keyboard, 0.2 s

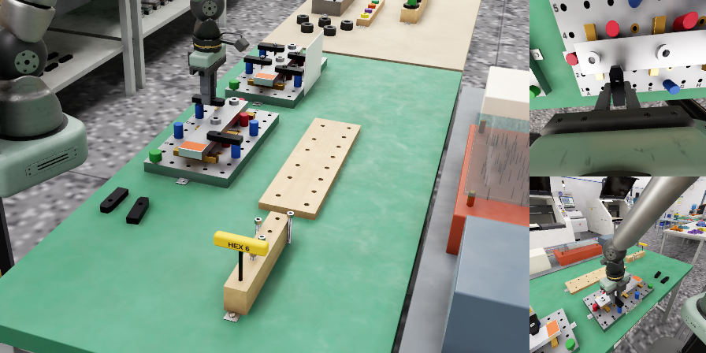R -115 646 1495, 0 100 0, -33 0 -95, 23. Base. Camera 1547, 1 50 87, 100 -3 0

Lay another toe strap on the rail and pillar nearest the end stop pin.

> f5 x23
